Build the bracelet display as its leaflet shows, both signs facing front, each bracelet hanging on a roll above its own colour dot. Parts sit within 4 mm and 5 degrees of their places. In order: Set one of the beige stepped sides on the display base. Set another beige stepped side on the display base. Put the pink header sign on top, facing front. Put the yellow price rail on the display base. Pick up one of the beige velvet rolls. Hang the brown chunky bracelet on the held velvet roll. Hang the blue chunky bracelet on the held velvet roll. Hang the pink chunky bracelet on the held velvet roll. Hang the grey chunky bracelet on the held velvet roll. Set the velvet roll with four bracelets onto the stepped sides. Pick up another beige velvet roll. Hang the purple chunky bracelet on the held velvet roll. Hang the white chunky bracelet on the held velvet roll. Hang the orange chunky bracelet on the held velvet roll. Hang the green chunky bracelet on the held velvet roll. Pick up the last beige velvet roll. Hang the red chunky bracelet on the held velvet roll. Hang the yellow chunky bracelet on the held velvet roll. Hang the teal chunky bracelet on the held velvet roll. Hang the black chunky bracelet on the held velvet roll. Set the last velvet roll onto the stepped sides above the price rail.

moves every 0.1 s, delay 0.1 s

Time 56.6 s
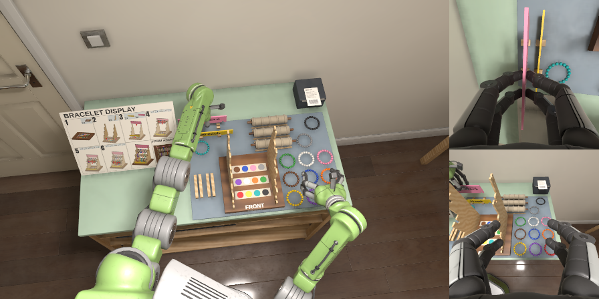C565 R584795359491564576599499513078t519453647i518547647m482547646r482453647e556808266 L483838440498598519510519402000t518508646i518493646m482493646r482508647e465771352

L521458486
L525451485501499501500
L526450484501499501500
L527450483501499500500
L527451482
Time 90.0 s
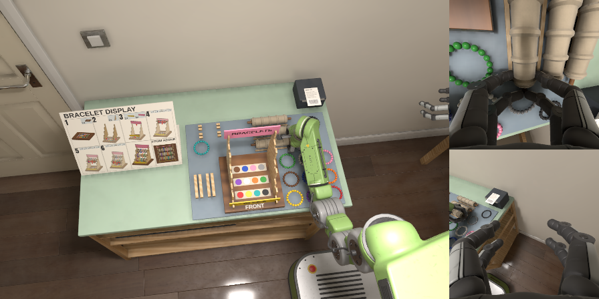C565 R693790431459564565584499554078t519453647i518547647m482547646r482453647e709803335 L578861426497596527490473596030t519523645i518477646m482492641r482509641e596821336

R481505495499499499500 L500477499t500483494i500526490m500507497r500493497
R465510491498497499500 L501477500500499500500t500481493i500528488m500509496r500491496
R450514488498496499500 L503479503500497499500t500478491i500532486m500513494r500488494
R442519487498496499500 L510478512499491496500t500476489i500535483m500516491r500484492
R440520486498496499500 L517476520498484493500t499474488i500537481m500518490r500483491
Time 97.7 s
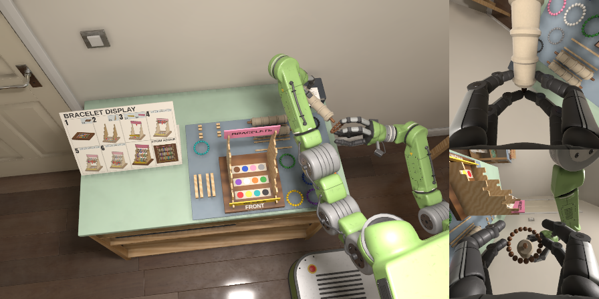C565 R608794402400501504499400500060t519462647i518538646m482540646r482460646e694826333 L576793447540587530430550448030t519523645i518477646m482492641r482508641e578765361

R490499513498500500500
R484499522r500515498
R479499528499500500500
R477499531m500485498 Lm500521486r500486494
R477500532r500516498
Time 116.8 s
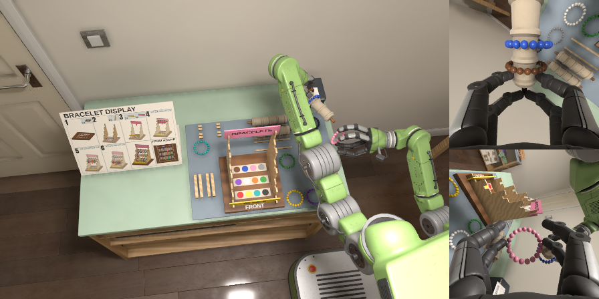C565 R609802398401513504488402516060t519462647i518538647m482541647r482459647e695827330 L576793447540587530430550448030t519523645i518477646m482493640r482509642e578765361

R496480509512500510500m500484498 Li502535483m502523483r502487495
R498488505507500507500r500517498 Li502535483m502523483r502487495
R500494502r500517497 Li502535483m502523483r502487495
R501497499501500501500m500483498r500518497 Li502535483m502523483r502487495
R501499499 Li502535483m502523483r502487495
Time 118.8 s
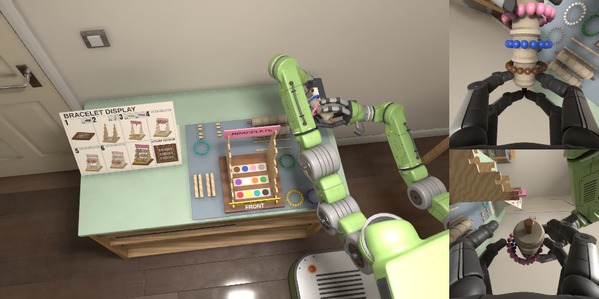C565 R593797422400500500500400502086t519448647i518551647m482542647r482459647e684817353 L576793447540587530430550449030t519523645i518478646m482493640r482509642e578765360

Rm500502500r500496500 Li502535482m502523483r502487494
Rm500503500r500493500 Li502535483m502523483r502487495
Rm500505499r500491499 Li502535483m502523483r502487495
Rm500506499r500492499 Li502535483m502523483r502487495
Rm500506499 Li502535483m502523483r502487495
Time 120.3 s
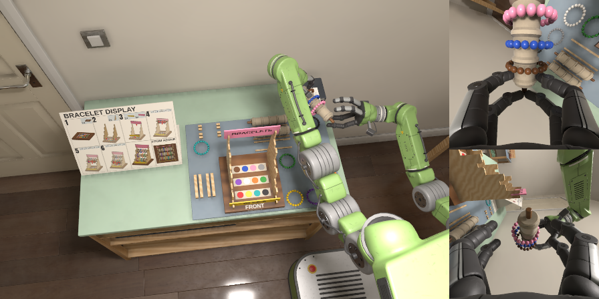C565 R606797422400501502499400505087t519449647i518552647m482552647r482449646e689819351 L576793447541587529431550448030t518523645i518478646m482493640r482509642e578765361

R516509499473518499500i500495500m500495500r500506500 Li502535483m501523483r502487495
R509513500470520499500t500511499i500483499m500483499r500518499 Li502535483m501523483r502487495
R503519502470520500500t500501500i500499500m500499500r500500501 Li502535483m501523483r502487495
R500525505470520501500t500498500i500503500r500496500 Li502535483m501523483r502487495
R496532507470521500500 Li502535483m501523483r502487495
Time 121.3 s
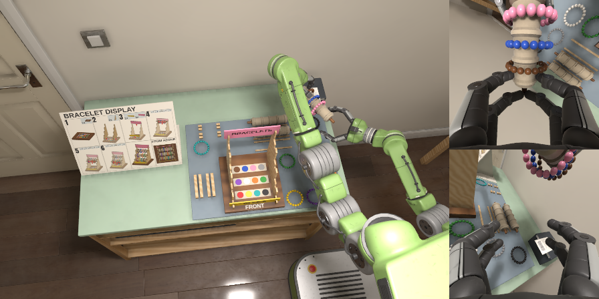C565 R606826429422534553534453581078t519453647i518547647m482547647r482453646e691825330 L576793447541587529431550448030t518523645i518478646m482493640r482509642e578765361

R476542503473519500500e479493512 Li502535483m501523483r502487495
R475541502474518501500e477492516 Li502535483m501523483r502487495
R478536501477516501500e477490516 Li502535483m501523483r502487495
R482528500480513501500e480488516 Li502535483m501523483r502487495
R488519499486509501500e485491513 Li502535483m501523483r502487495
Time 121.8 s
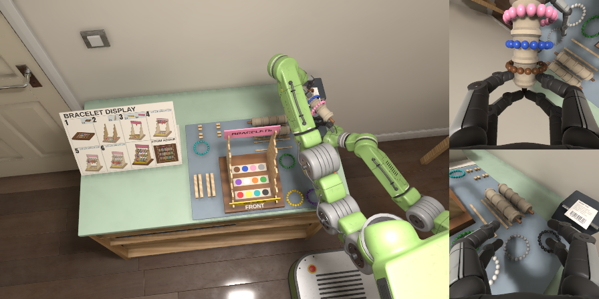C565 R594848431438558554561491579078t519453647i518547647m482547647r482453646e681821335 L575793447541587529431550448030t518523645i518478646m482493640r482509642e578765361

R493511499492505500500e490494509 Li502535483m501523483r502487495
R497505499496502500500e494496505 Li501535483m501523483r502487495
R500500499e497498503 Li501535483m501523483r502487495
Re499499502 Li501535483m501523483r502487495
Li501535483m501523483r502487495
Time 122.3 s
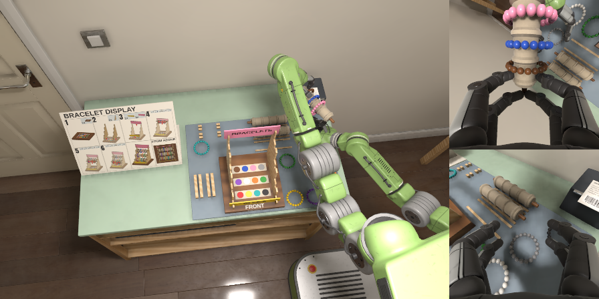C565 R591853431442563551566500575078t519453647i518547647m482547647r482453646e677818339 L576793447541587529431550448030t518523645i518478646m482493640r482509642e578765361

R501500499 Li501535483m501523483r501487495
R501506499 Li501535483m501523483r501487495
R500512498 Li501535483m501523483r501487495
R501516498500500501500 Li501535483m501523483r501487495
R501516498t500503500i500497500m500497500r500503500 Li501535483m501523483r501487495
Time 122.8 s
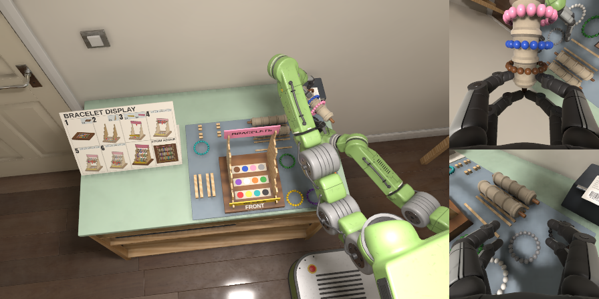C565 R591857430441563551566501575078t519453647i518547647m482547647r482453646e677819338 L576793447541587529431550448030t518523645i518478646m482493640r482509642e578765361

R501513499t500505500i500495500m500495500r500505500 Li501535483m501523483r501487495
R501509499t500505500i500495500r500505500 Li501535483m501523483r501487495
R501504499t500505500i500495500m500495500r500505500 Li501535483m501523483r501487495
Rt500505500i500495500m500495500r500505500 Li501535483m501523483r501487495
Rt500502500 Li501535483m501523483r501487495
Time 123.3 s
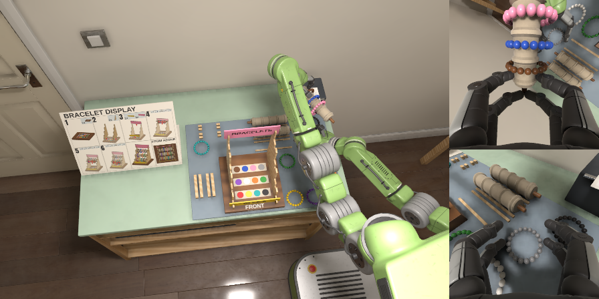C565 R591861431441563551566501575067t519459647i518541647m482543647r482458646e677820338 L576793447541587529431550448030t518523645i518478646m482493640r482509642e578765361

Rt500511499i500483498m500481498r500517498 Li501535483m501523483r501487495
Rt500519496i500472493m500468493r500529493 Li501535483m501523483r501487495
Rt500519496i500473493m500467493r500530493 Li501535483m501523483r501487495
Rt500492501i500512502m500495500r500499500 Li501535483m501523483r501487495
Rt500485503r500499501 Li501535483m501523483r501487495
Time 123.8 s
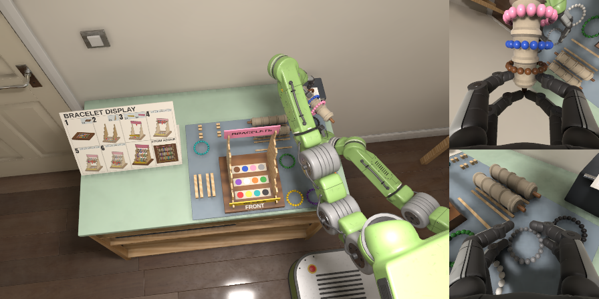C565 R591861431441563551566500575024t519476644i518516642m482542646r482462646e677820338 L576793447541587529431550448030t518523645i518478646m482493640r482509642e578765361

Rm500494500 Li501535483m501523483r501487495
Ri500509501m500493500 Li501535483m501523483r501487495
Li501535483m501523483r501487495
R501495498m500492500r500503500 Li501535483m501523483r501487495
R501486498m500491500 Li501535483m501523483r501487495
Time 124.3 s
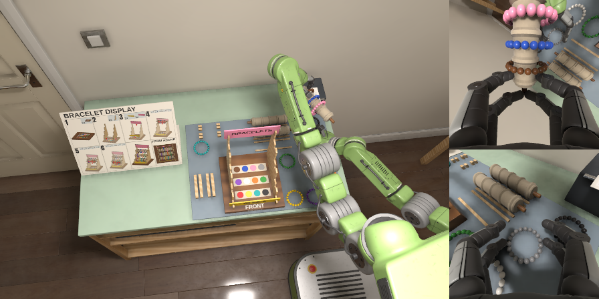C565 R591861431441563551566500575059t519462646i518538647m482541647r482459647e677820338 L576793447541587529431550448030t518523645i518478646m482493640r482509642e578765361

R501478498502499500500r500505500
R503474496504498500500m500492499r500506499
R508472489511493498500r500507499
R512468482519487498500r500508499
R515467475524483498500r500509499
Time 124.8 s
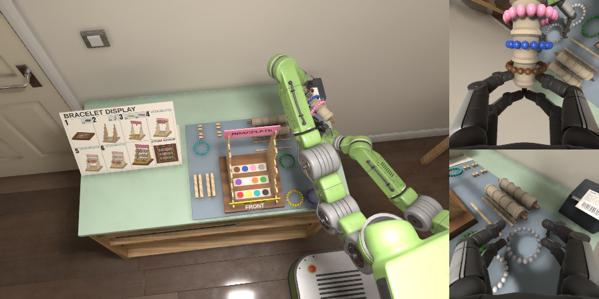C565 R593849427439558554560490579060t519462646i518538647m482539647r482458647e679821335 L575793447541586529431550448030t518523645i518478646m482493640r482509642e578765361

R517466472527481498500
R518466471527481498500m500492499r500510499
R518466471526481498500r500510499
R518466472526482499500r500511499
R518466472526482499500r500512499
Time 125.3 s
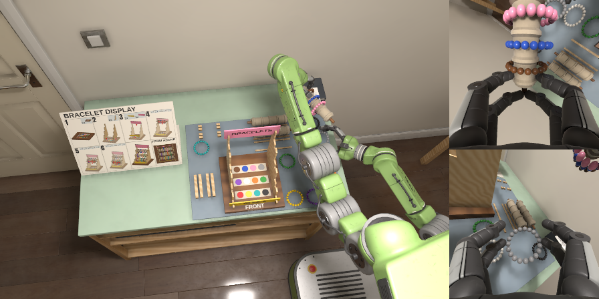C565 R601831413422536552531450581060t519462646i518538647m482539647r482459647e693827320 L576793447541587529431550448030t518523645i518478646m482493640r482509642e578765361

R518464472527481500500
R517462474527481500500m500491499r500513499
R515462478528481501500
R512463483528480501500m500490499r500513498
R507464492529480501500r500513498
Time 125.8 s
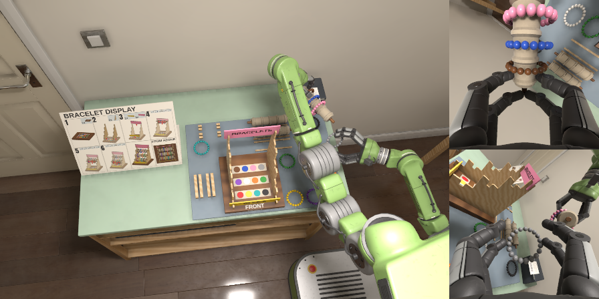C565 R609811399408514535507415553060t519462646i518538647m482540647r482460647e700830312 L576793446541587529431550448030t518523645i518478646m482493640r482509642e578765361

R502467501529480501500m500489499
R498471508527482502500r500513498
R496476511523485502500m500488498r500514498
R496483510517490501500m500487498
R497489506511494501500
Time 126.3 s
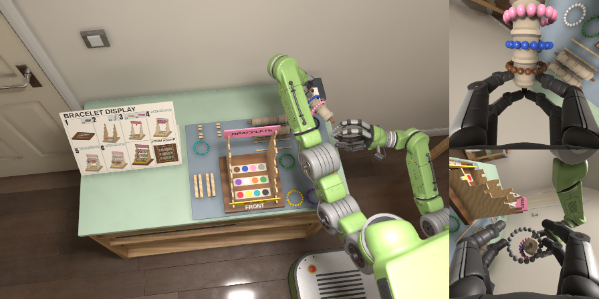C565 R608795401400501507499400506060t519462646i518538647m482540647r482461646e694827331 L576793447541587529431550448030t518523645i518478646m482493640r482509642e578765361

R499494502505497501500r500514498
Rm500486498r500515498
hold
R501499499500500500500m500485498
R501499500
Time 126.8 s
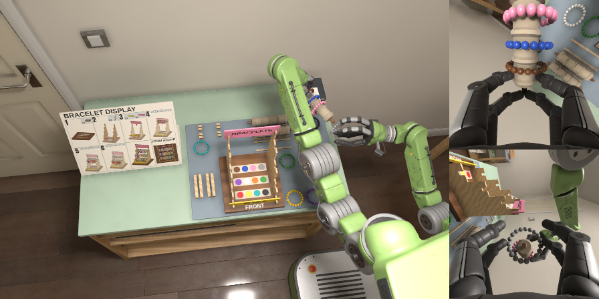C565 R608794402400500505500400502060t519462646i518538647m482540647r482461646e694827333 L576793447541587529431550448030t518523645i518478646m482493640r482509642e578765361

R497501506500498500500r500516498
R492502513500496500500m500484498
R486502519500496500500
R483501523m500483498
R485502521r500517498
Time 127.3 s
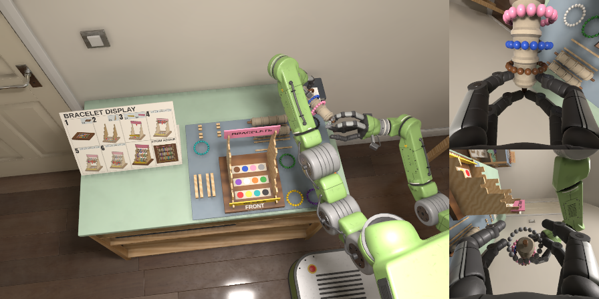C565 R602795410400500499500400502060t519462646i518538647m482540647r482461646e690823343 L576793447541587529431550448030t518523645i518478646m482493640r482509642e578765361

R489502516t500498500i500502500m500485498r500515498
R494504509t500492500i500508500m500491499r500509499
R498504503t500487500i500513500m500498500r500502501
R500503500t500487500i500513500m500502501r500497501 L502498498499500500500
Rt500492500m500504501r500495501
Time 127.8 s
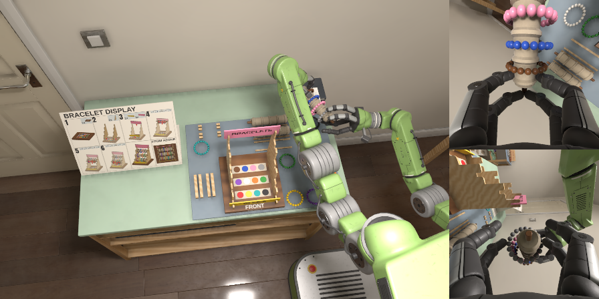C565 R598797415400500500500400502082t519450647i518549647m482542647r482459647e688821347 L576793447540587529431550448030t518524646i518478646m482493640r482509642e578765361

Rm500506500r500494500
Rm500506500r500491499 L501499499
Rm500506500r500492499
Rm500506500r500493499
hold
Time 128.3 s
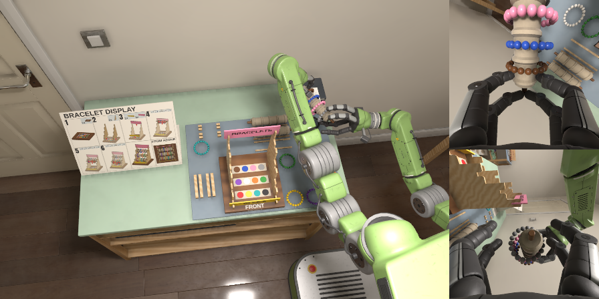C565 R598797415400500500500400502089t519447647i518553647m482550647r482449647e688821346 L576793447540587529431550448030t518524646i518478646m482493640r482509642e578764361

Rm500503499
R503499499 L497498497501499499500
R505499499 L491496496502497498500
R510499499 L479493494503495496500
R515499498 L469490493504493494500
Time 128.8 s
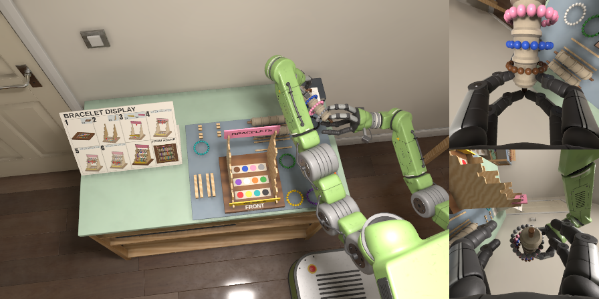C565 R599797415400500500500400502089t519447647i518553647m482553646r482447646e688821346 L573792446541585532433552447030t518524646i518478646m482493640r482509642e577765360

R522499498 L463489490505491493500
R527499499t500503500i500499500m500498500r500502500 L461488486506489494500
R525499499t500506500i500496500m500495500r500505500 L463486482506489494500
R518498499t500505500m500495500 L465484478506489494500
R510499499t500499500i500499500m500498500r500502500 L468483474506489495500
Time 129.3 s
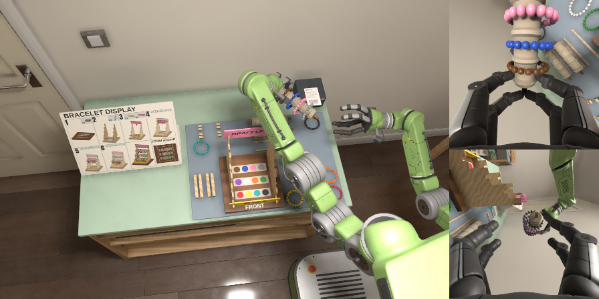C565 R611797415400501500499400502084t519451647i518551647m482550646r482450646e692823345 L552786440543576548450565442030t518524646i518478646m482493640r482509642e567767352

R504499499t500507500i500487500m500486500r500514500 L471484470505490496500
Rt500501500i500498500m500499500r500501500 L475484467505490496500
Rt500505500i500490500m500490500r500510500 L479484464505490496500
Rt500498500i500504500m500505500r500495500e500498502 L483486461504490497500e499513473
Rt500498500 L485488459504490498500
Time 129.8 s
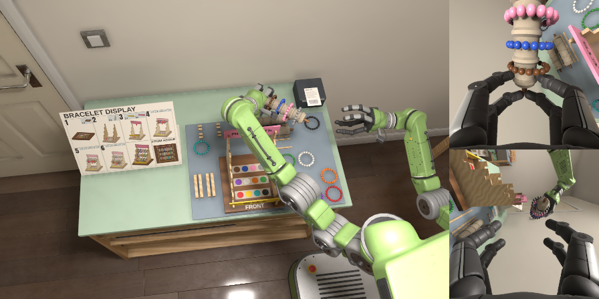C565 R612797415400500500500400502071t519455647i518542647m482542647r482458647e693822345 L537777422537567565468574441030t518524646i518478646m482493640r482509642e563773335

L487491457503490498500
L488494456503490498500
Re500499501 L489499457503489498500e506522474
Re500498501 L488505459502488498500e505530477
L487514463501487499500
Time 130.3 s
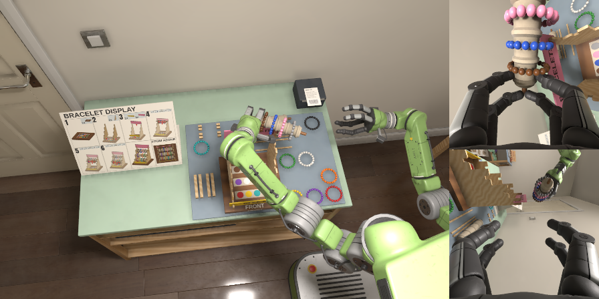C565 R612797415400500500500400502078t519453647i518547647m482547647r482453647e693822345 L529776400523562575482579441030t518524646i518478646m482493640r482509642e566784319

L486521468501486499500
L485529476500486499500
L484533484499486500500
L482537491498487500500
L482538497498488500500
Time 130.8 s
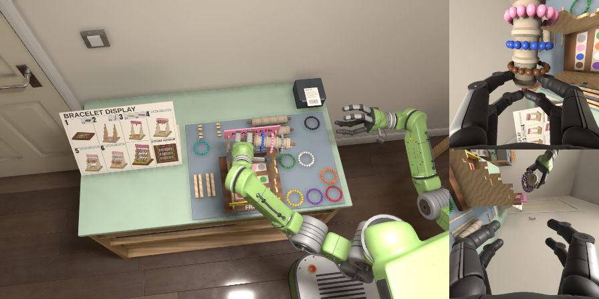C565 R612797415400500500500400502078t519453647i518547647m482547647r482453647e693822345 L520789389505561579497579439030t518524646i518478646m482493640r482509642e572795312

L484534500498489500500
L487529502498491500500
L491521501498493500500
L495513500498496500500
L498505500499498500500
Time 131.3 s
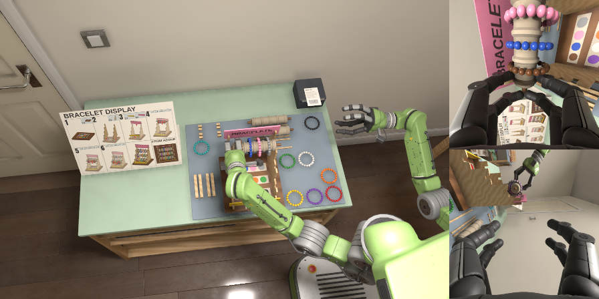C565 R612797415400500500500400502078t519453647i518547647m482547647r482453647e693822345 L512806390492564576507576436030t518524646i518478646m482493640r482509642e575805310

hold
L501499499
hold
hold
L501500499
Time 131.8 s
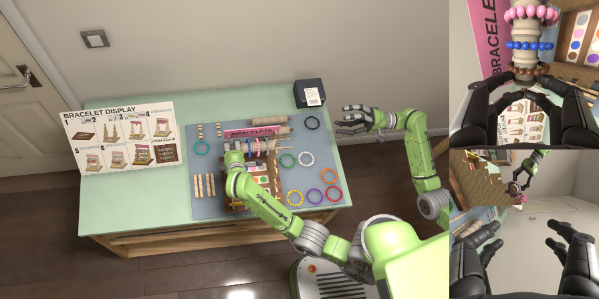C565 R612797415400500500500400502078t519453647i518547647m482547647r482453647e693822345 L511807390492565576507576436030t518524646i518478646m482493640r482509642e575805311

L501502500501499499500
L502503501
L502504501
L501504501
L501504501
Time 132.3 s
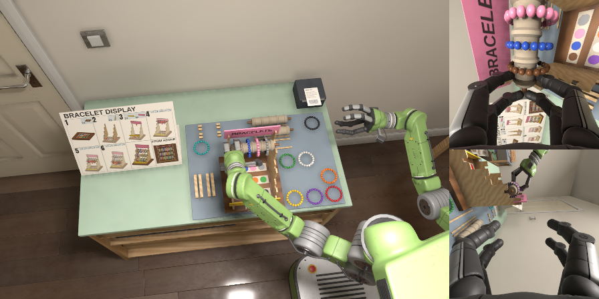C565 R612797415400500500500400502078t519453647i518547647m482547647r482453647e693822345 L511809391491564576509577436030t518524646i518478646m482493640r482509642e576806310

L501504500
L502504499
L502504499
L501505499
L501505499
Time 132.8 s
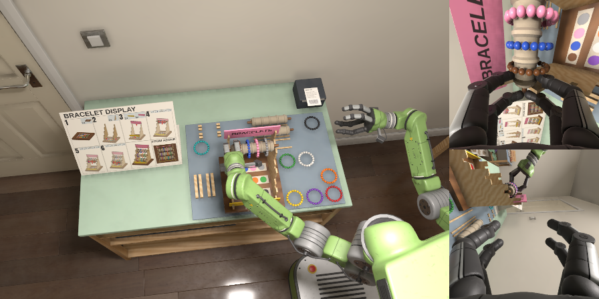C565 R612797415400500500500400502078t519453647i518547647m482547647r482453647e693822345 L511812391491564576508577436030t518524646i518478646m482493640r482509642e577807310

L501504499
L502504499
L502504498t501474489i499534484m499522484r499486494
L501502498
L501500499
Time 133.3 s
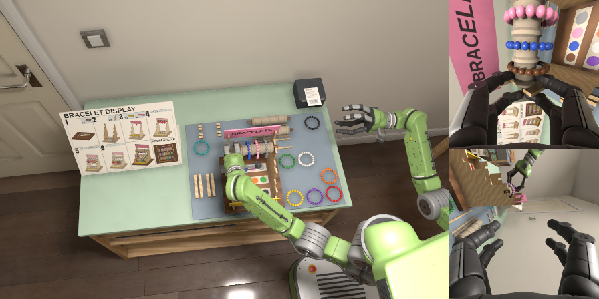C565 R612797415400500500500400502078t519453647i518547647m482547647r482453647e693822345 L511815391491564576508577436029t519523646i518478646m482493640r482509642e577809310

hold
hold
hold
hold
hold
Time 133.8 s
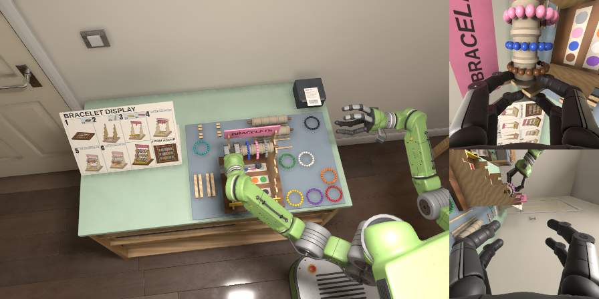C565 R612797415400500500500400502078t519453647i518547647m482547647r482453647e693822345 L511815391492564576508577436029t519523646i518478646m482493640r482509642e577809310

hold
L501498500
hold
hold
hold
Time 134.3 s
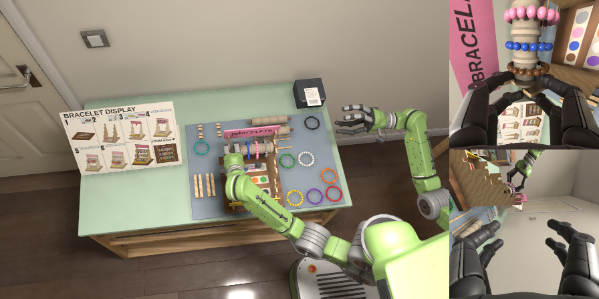C565 R612797415400500500500400502078t519453647i518547647m482547647r482453647e693822345 L511815391492564576508577436029t519523646i518478646m482493640r482509642e577809310

L501499499
hold
L501500499
L502501499t500480493i500527489m500517489r500489496
Lt500493498i500510497m500506497r500496499
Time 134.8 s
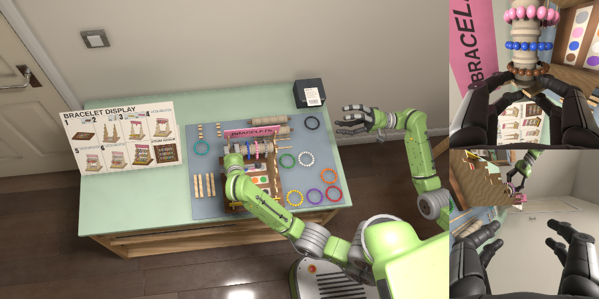C565 R612797415400500500500400502078t519453647i518547647m482547647r482453647e693822345 L511815391492564576508577436030t519523646i518478646m482493640r482509642e577809310

Lt500501500i500499500m500499500r500501500
L501500499500500500500t500501500i500499500m500498500
Lt500501500i500499500r500502500
Lt500502500i500498500m500497501r500503501
L501499500m500497501
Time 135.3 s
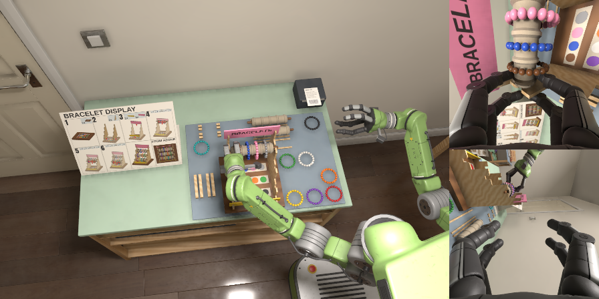C565 R612797415400500500500400502078t519453647i518547647m482547647r482453647e693822345 L511815391491564576508577436034t519526646i518475646m482491640r482511642e578809310

Li500498499r500503500
Lt500499500i500499500r500501500
Lt500498500
Lt499500500i500498501m500490503r500509502
L501498498t500502500i500497500m500486504r500513503
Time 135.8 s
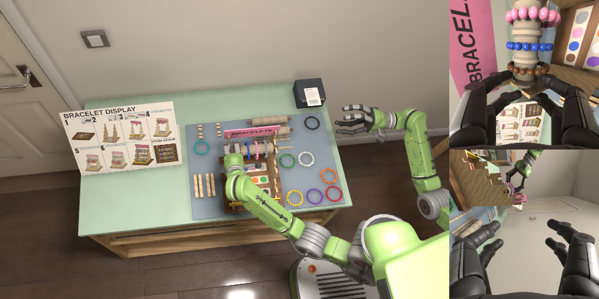C565 R612797415400500500500400502078t519453647i518547647m482547647r482453647e693822345 L511816391492564576508577436037t519527646i518473646m482487642r482514643e577809310

L500497497t500503500m500486504r500513503
Lm500490503r500509502
L500498497i500499500r500505501
L501498498m500496501r500503501
hold
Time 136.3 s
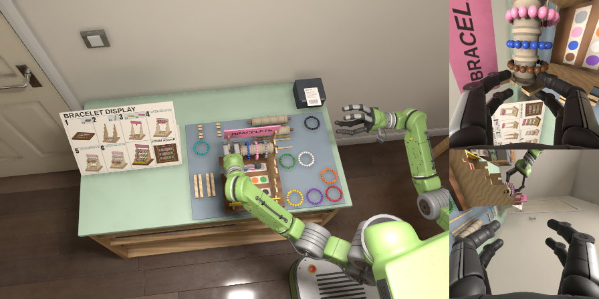C565 R612797415400500500500400502078t519453647i518547647m482547647r482453647e693822345 L511815391492564576508577436043t519529646i518471646m482472646r482528646e577809310

hold
hold
L501495494
L502490489
L502484482
L503482478t500502500i500498500m500498500r500502500
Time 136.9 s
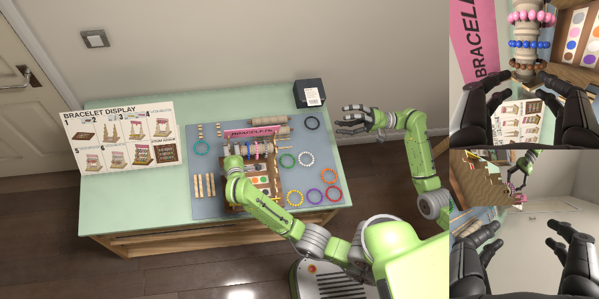C565 R612797415400500500500400502078t519453647i518547647m482547647r482453647e693822345 L511811387491564576508577436043t519529646i518471646m482471646r482529647e578808308

L504483481
L506483487500501501500
L515480496499505504500
L527475506498508508500
Re500499501 L540471515496512511500e505497509
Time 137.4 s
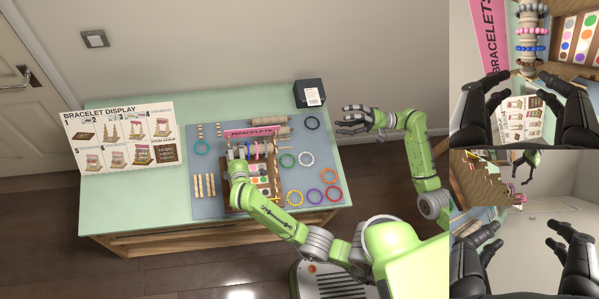C565 R612797415400500500499400502078t519453647i518547647m482547647r482453647e693822345 L516803382492564576502576436046t519531646i518469646m482469646r482531647e579805306

Re500498500 L548468521496515514500e502499515
L551469525496517515500e504497518
L553473528496519516500e506492520
L553478529495520516500e507490520
L553482530495521517500e508490522
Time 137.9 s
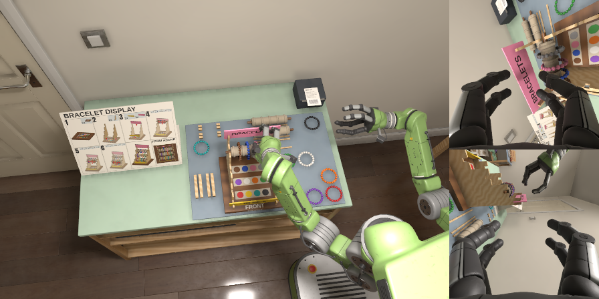C565 R612797415400500500500400502078t519453647i518547647m482547647r482453647e693822344 L544787396496569572459565436047t519531646i518469646m482469646r482531647e583802316

L551488531495523518500e509492524
L549495532495525519500
L545502531495526520500
L540509529495527520500
L533515526495528520500
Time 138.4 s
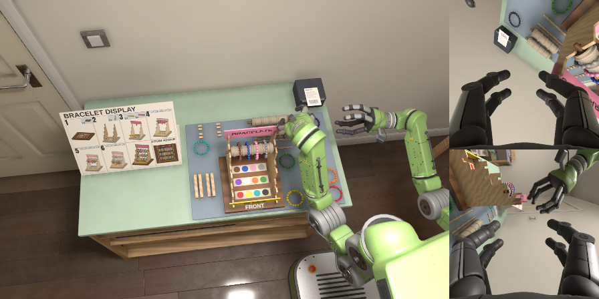C565 R612797415400500500500400502078t519453647i518547647m482547647r482453647e693821344 L567786411501575566419540456047t519531646i518469646m482469646r482531647e588799326

L527521523496528519500
L521525520496527518500
L517528518495527518500
L513531517495528518500
L509534515495528518500
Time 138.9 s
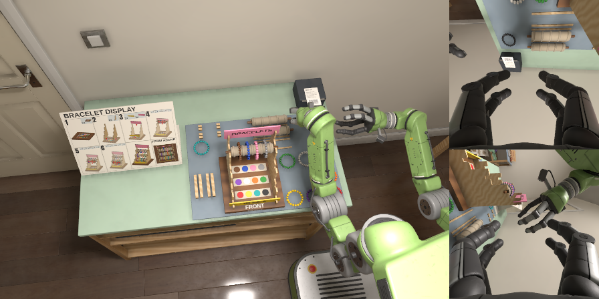C565 R612797415400500500500400502078t519453647i518547647m482547647r482453647e693822344 L579799423505582557400505502047t519531646i518469646m482469646r482531647e592803336

L506536514495528518500
L504537512495529517500
L501538511494529517500
L499538510494529517500
L498539510493530516500
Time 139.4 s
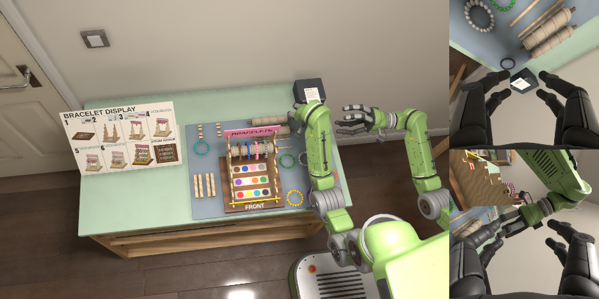C565 R612797415400500500500400502078t519453647i518547647m482547647r482453647e693822344 L581822431505590543422476558047t519531646i518469646m482469646r482531647e593811343

L496540509493530515500
L495540508493530515500
L495539507494530515500
L495535506495527513500
L496530505496523511500
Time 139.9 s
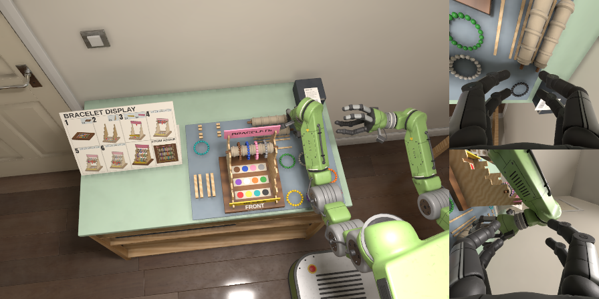C565 R612797415400500500500400502078t519453647i518547647m482547647r482453647e693822344 L579841435501595530466472590047t519531646i518469646m482469646r482531647e593814347

L497520503498516508500
L499512501499510505500
L500505500
L500501499500501501500
hold
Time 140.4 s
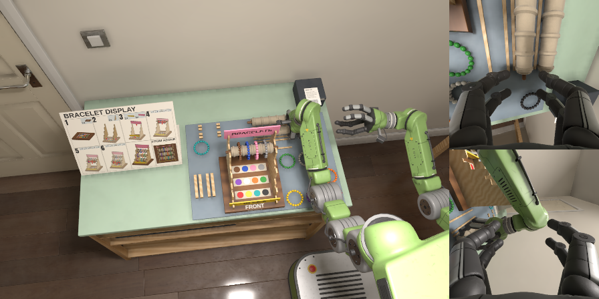C565 R612797415400500500500400502078t519453647i518547647m482547647r482453647e693822344 L577850436497596527489473596047t519531646i518469646m482469646r482531647e594815348

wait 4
L500499499
hold
hold
hold
L500507501
L500515503
L500521505
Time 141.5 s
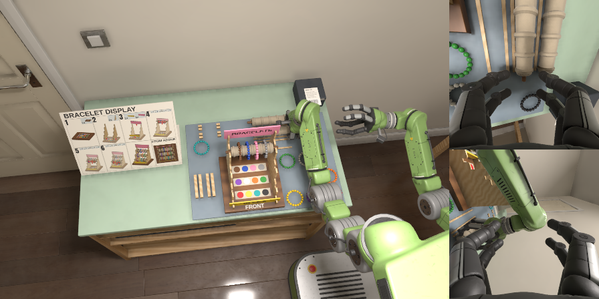C565 R612797415400500500500400502078t519453647i518547647m482547647r482453647e693822344 L577853437497596527489473596047t519531646i518469646m482469646r482531647e594816348

L500522505t500498500i500502500m500502500r500497500
L500518504t500492500i500508500m500508500r500491500
L500513503t500489500i500511500m500512500r500488500
L500507501t500489500i500511500m500512500r500488500
Lt500502500i500499500m500505500r500494500
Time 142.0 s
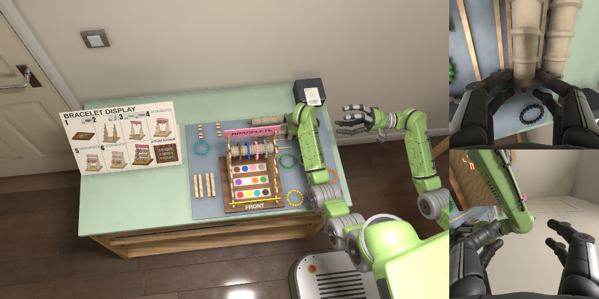C565 R612797415400500500500400502078t519453647i518547647m482547647r482453647e693822344 L576861440497596527489473596033t519524647i518475647m482479647r482520647e594817349

Lm500505500r500496500
Lt500488496i500516495m500513495r500487494
Lt500477492i500530488m500526488r500474487
Lt500477492i500530488m500524488r500475487
L501498498t500481493i500528489m500516492r500484492
